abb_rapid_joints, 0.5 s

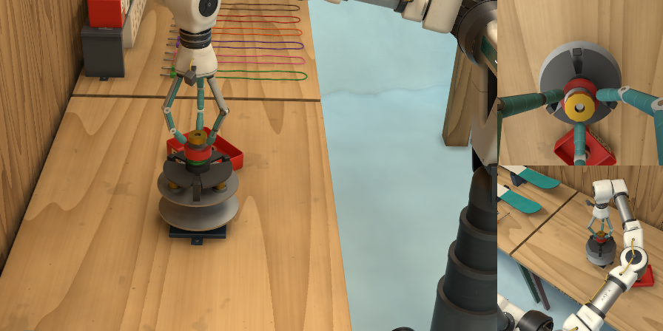R joints 103 16 -91 57 -83 98 -98, 645 -15 218, 0 0 -100, 77 -64 0, 46, tips 0 -30 200, 25 15 200, -26 15 200. Torso joints 360. Camera 689 1416 1082, -9 -83 -55, -100 9 2
MoveAbsJ [102.9,15.5,-90.7,57.3,-82.5,97.7,-98.4], vmax, fine, tool0;
g_MoveTo 46.4;
Set_thumb [0.0,-29.6,199.9];
Set_index [25.5,15.2,199.6];
Set_middle [-25.7,14.6,199.8];
Set_torso [359.8];

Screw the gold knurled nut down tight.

MoveAbsJ [102.4,15.6,-89.5,57.3,-83.5,98.2,-161.4], vmax, fine, tool0;
g_MoveTo 46.2;
Set_thumb [0.0,-29.5,199.9];
Set_index [25.1,15.1,199.6];
Set_middle [-25.7,14.4,199.8];
